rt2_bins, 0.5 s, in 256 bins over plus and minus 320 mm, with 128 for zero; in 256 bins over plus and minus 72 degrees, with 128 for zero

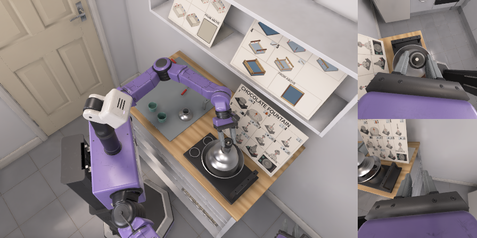R 660 -404 255, 55 65 -53, 76 -65 0, 31. L 530 -23 290, 5 -65 -76, -100 -8 0, 43. Base. Camera 200 -490 1325, 12 52 -85, 98 -22 0

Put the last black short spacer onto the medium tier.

0 128 128 128 128 128 128 170 128 128 116 128 128 128 166 128 128 128
